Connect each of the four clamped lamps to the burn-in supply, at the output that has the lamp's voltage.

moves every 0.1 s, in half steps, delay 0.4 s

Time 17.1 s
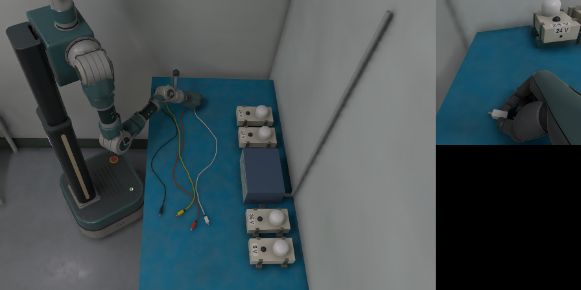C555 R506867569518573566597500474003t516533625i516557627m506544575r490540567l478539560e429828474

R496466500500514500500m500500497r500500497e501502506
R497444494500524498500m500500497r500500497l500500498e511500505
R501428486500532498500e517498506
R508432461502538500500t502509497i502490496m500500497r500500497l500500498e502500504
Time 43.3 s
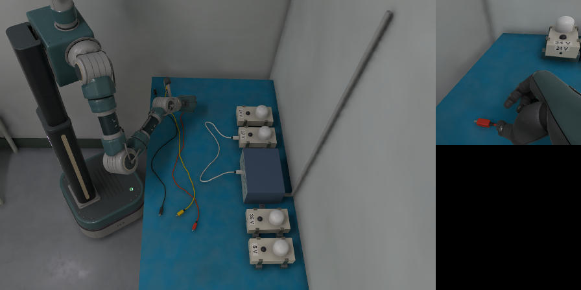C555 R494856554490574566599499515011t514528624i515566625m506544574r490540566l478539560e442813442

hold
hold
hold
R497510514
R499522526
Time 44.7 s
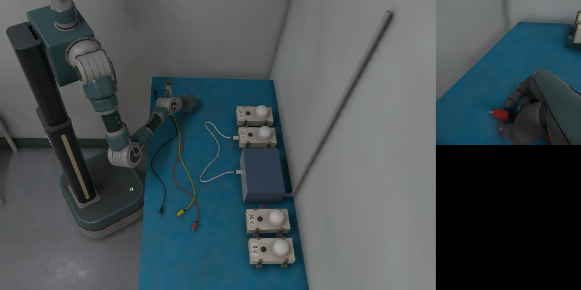C555 R493867563488574566598500519011t515528624i515566625m506544574r490540566l478539560e441819452

Rt500509498i501490497m500500497r500500497l501500497
Rt500511497i502489497
R498498500t499509498i501493498m500500497r500500497l501501497
R496494500t499506499m500500497r500500497
R496494500t500515495i502487495m500500497l500500498
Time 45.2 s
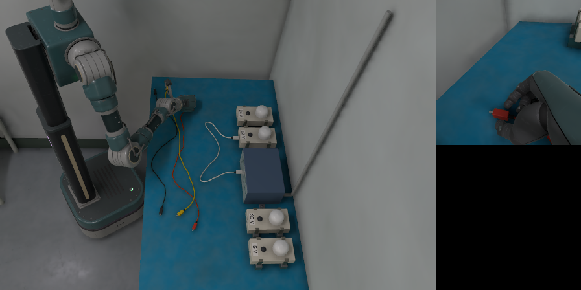C555 R493867563488574566598500519008t517529624i515562624m506544574r490540565l478539559e442819452

R496494500t501513496i502488496m500500497r500500497l500500498
R496482500500506500500t501510497i502491497m500500497l500500498
R496468500500514500500m500500497r500501497l500501498e476508504
R496456500502526500500t501511497i501490497m500500497l500501498e455518514
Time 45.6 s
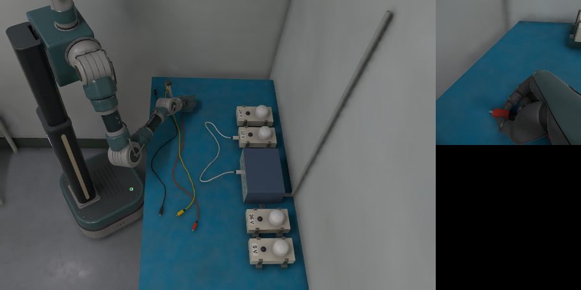C555 R493867563488574566598500519001t516534623i516558623m506544570r490540561l479540556e441819452

R498450496502534500500m500500497l500501498e436524528
R503448492500538498500t501512496i501488496r500501499e431526537
R511452485500538498500t502516495i503484494m500501498l500501499
R520462478502540500500t502519493i503481492r500501499
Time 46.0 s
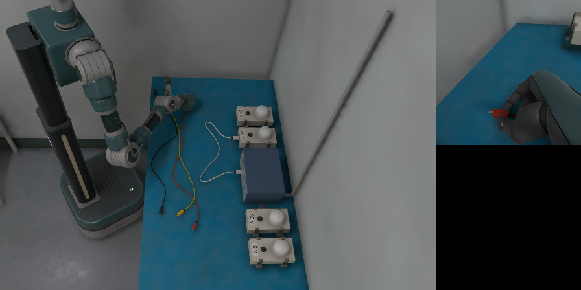C555 R493863563492574567599500512001t516535623i517557624m507544566r490540558l478541553e436821454

R528470473502540500500t503522491i504479490r499501499
R531482469500538500500t503525489i505476488r499501499e473510535
R535490468500538498500t504528487i506473486r500501499e498506520
R537496468502538498500t503524489i505476488e510504517
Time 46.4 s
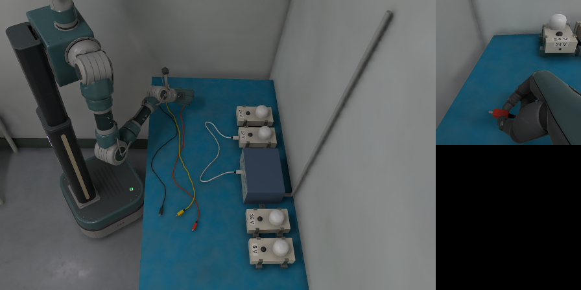C555 R496852561511574567599499485001t516535623i516557624m507545563r490541557l478542551e423826462

R535500470502538500500t502516494i503483493m500500499r500501499l500500499e516504519
R535500470500538500500t501510497i502490496e520504520
R537498470500538498500e528502519
R537500468500538498500l501500500e530502521
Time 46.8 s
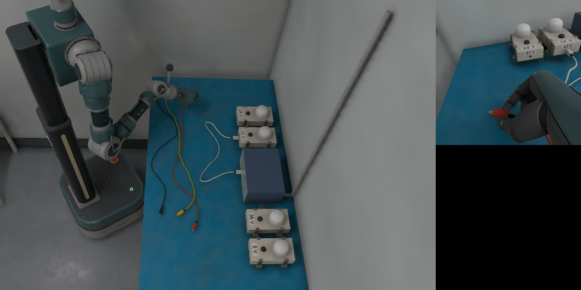C555 R504849554530573562591499457000t517536623i516557624m507545563r490542556l478542551e421828468

R537500468502538500500m500500501e536500521
R535498470502538500500t501513496i501488496e536500523
R537498470500538500500e543498524
R537500470500540500500e537498533
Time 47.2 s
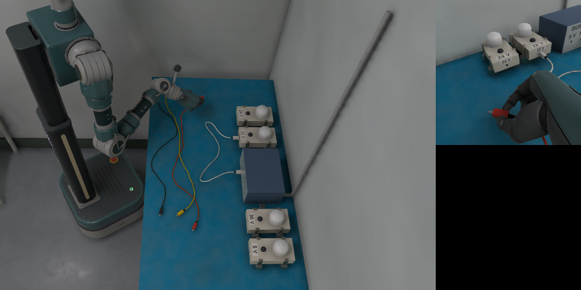C555 R513849547546572551575499434001t517535624i516557624m507545562r490543555l478542550e426828472

R539504472500540500500e540496534
R540508478502538500500e546494536
R543514484502538500500e554490537
R543518490500538500500e555488545
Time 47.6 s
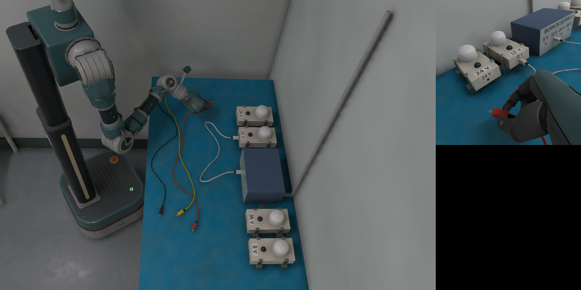C555 R521849540559572537554499416001t517535624i516557625m507545563r490543555l478542550e434828477

R544522496500538500500e546486558
R542526500500538500500t502514495i503485494r500500501l500500501e537484571
R539528504502536500500t501512496i502487495e533482573
R524520504502524500500t502516495i503484494e525484550
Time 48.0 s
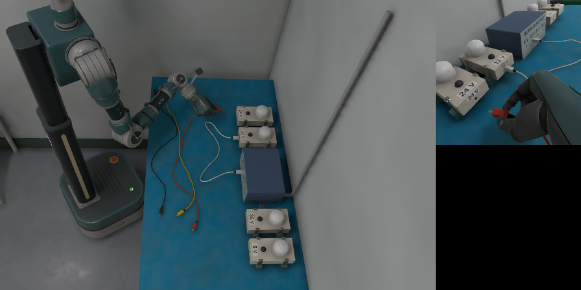C555 R531851534567571520528500404001t517535624i516557625m507545563r490543555l478542550e444826485

R510508503500510500500t502519493i503481492
R502502500t502517494i503483493r500500499
Rt501512496i502487495
hold
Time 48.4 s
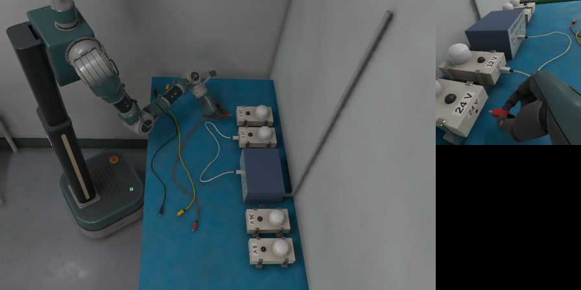C555 R540857534570571502502500400001t517535624i516557624m507545563r490543556l478542551e451823499

hold
R504496502500498502500
R510496503500494504500
R514498503
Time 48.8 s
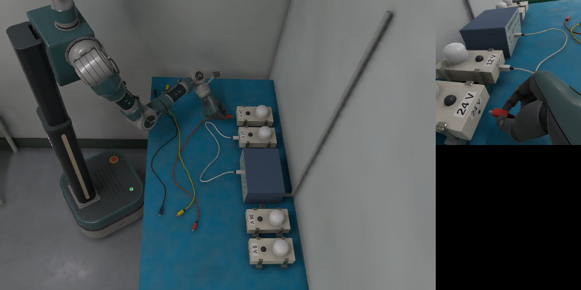C555 R541858534570571500500500400001t517535624i516557625m507545563r490543555l478542551e452822499

R514498503500496502500
R510498503
R506498501
R506498501
R506498501
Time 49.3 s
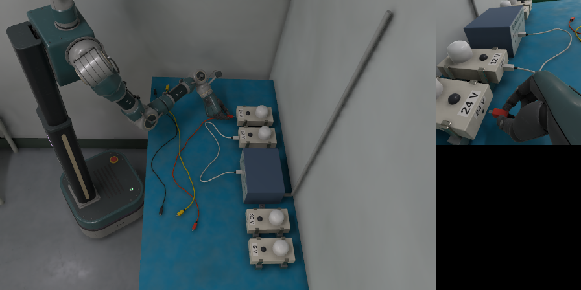C555 R544858534569572502503500400001t517535624i516557625m507545563r490543555l478542551e454821499

R508498503
R513498505
R515498505t502516494i503484493
R517500506t503519493i504481492
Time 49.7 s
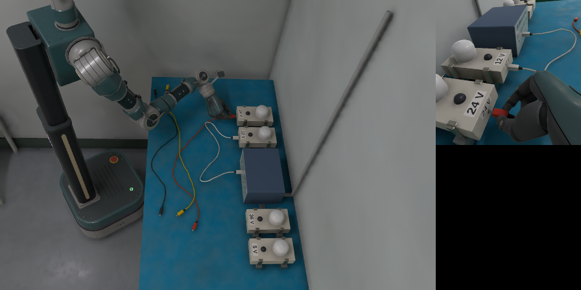C555 R546858534568573503504500400001t517535624i516557625m507545563r490543555l478542551e455821500

R517500506t504521491i504478489
R517498506t505524490i503474487
R513498507500498500500t508526488i501471484
R511500509t510528487i504470484
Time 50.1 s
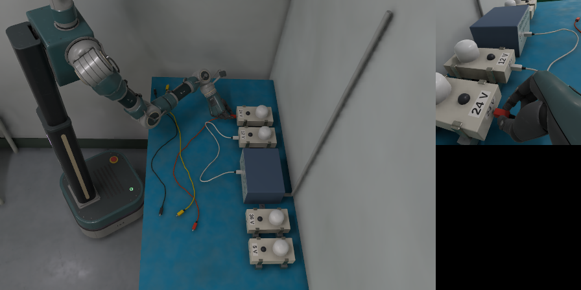C555 R548858535568573503503500400001t515536623i516557625m507545563r490543555l478542551e457820502

Rt511528487i505471485
hold
hold
R502500502
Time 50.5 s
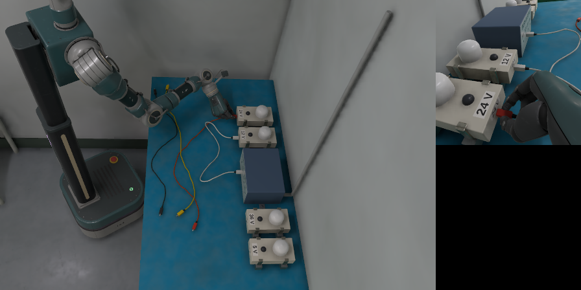C555 R550858535568573502503500400000t512537623i516557624m507545563r490543555l478542551e458819503

R498500496t512527487
R495500494
R494500497t508522491i503478490
R498498500t502508497i501492497
R500498500t498500500i499501500
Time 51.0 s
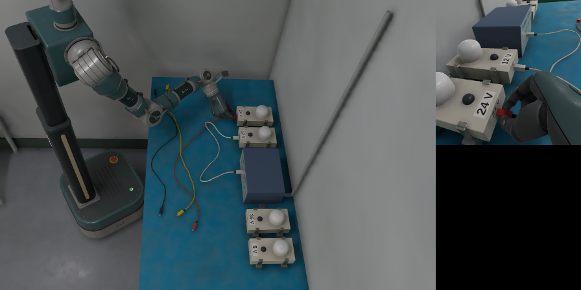C555 R549858535568573502504500400000t513537623i517557624m507545563r490543555l478542551e457819502

Rt499499500i499501500
Rt500499500i500502500
Rt500499500i500502500
Rt500497500i500503500
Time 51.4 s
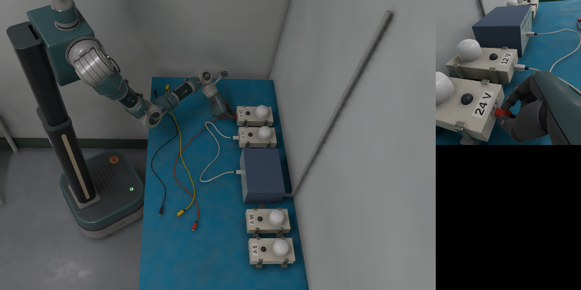C555 R549858535568573503504500400001t514535623i518558625m507545563r490543555l478542551e457820502

R498498500
Ri499500500
R492486499t502504501i499498501m499498512r500497511l501497509
R480464498500502500500t502504501
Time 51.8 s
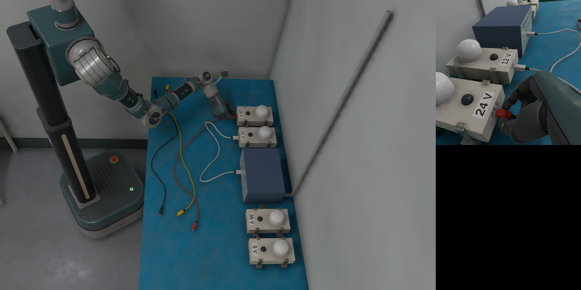C555 R549858535568573503504500400005t513533624i517561625m507545563r490543555l478542551e457820501

R466450479500510500500t502504500i500496500
R455450452500522500500t501505499i500494499m500501502r500500502l500500501e486512475
R452462424500530500500t501512496i501488496m500500498r500501498l500500498e485514465
R459482406500532500500t500502499i500497499m501500500r500501500l501500500e480514460
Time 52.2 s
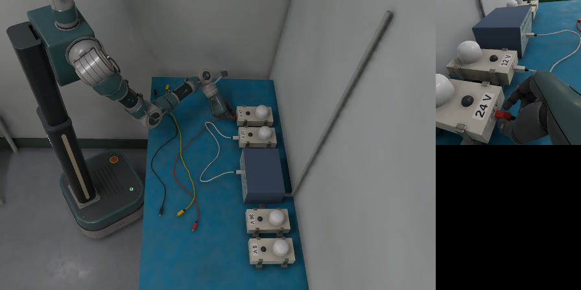C555 R548855534568573503503500400003t514534624i516561626m506543572r490540564l479539558e456820501

R464496397498532498500t501506498i501494498m500500498r500500498l500500499e478512456
R464500395498532498500t500496501i500503501m500500501r500500501l500500501
R464498397500532500500t500503499i500498499m500500499r500500499l500500499
R464500397500532500500t499496502i499504502m500500501r500500501l500500501
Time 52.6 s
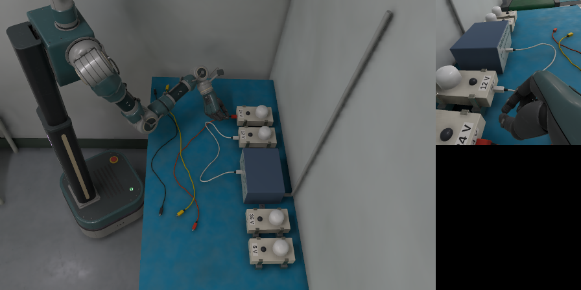C555 R539847520567573491485501401000t515541623i517553624m506543573r490541565l479539559e452823494

R464500397500534500500m500500501r500500501e470510477
R466500395498534500500t500497501e468508481
R464500397498532500500i500501500
R466500397500532500500
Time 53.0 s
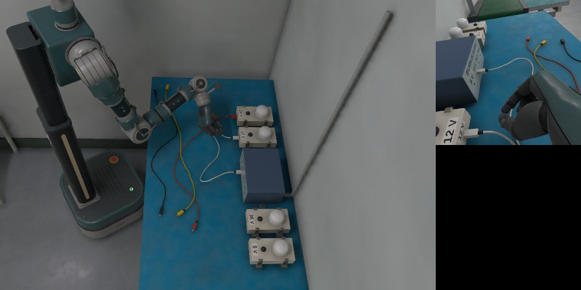C555 R531847497564573475463501407000t515539623i516554624m506543573r490540565l479539559e446826485

R466498397500532500500e478504484
R466498397500532500500e479504490
R464500399500532500500e483504490
R464500397498532500500e490502485
